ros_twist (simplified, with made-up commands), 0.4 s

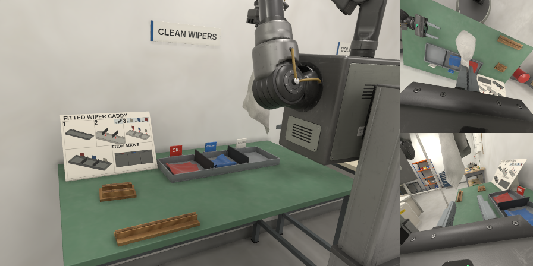R 447 -131 271, -5 100 -3, 100 5 0, 50. L 438 67 624, 0 0 -100, -18 98 0, 2. Base. Camera -481 738 583, 86 -42 -28, -42 -91 6

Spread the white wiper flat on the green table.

right_twist: {linear: {x: 0.000, y: 0.000, z: 0.000}, angular: {x: 0.00, y: 0.00, z: 0.00}}
right_gripper: {position: 0.050}
left_twist: {linear: {x: 0.000, y: 0.000, z: 0.037}, angular: {x: 0.00, y: 0.00, z: -0.43}}
left_gripper: {position: 0.000}
cmd_vel: {linear: {x: 0.000, y: 0.000}, angular: {z: 0.000}}
